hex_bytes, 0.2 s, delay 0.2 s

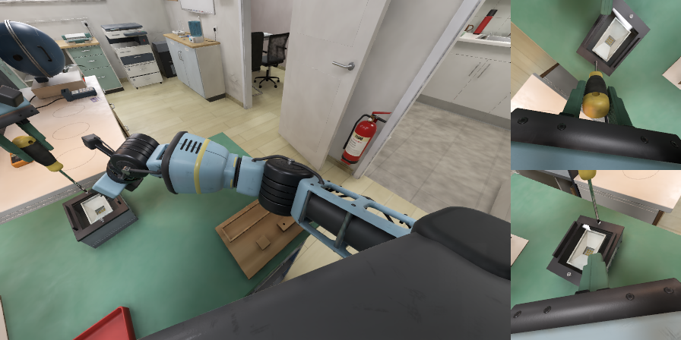R -402 371 282, -76 64 8, 11 1 99, 0. L -525 265 312, 1 100 -1, -30 -1 -95, 33. Base. Head -18 47. Camera 499, 0 73 69, 100 0 0

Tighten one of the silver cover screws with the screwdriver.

800800800800800800FEE8078077BE8028034FEFF6800800800800800
